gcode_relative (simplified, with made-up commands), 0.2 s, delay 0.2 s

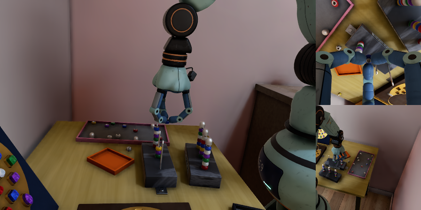R 354 28 934, 2 -2 -100, -41 91 -3, 9, tips 0 -13 132, 11 7 133, -11 6 132. Base. Camera 344 601 1150, 6 -95 -29, -99 -9 9

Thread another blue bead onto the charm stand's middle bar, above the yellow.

G91 G1 X2.1 Y8.6 Z5.0 A-0.1 B0.0 C-7.9 S0.0
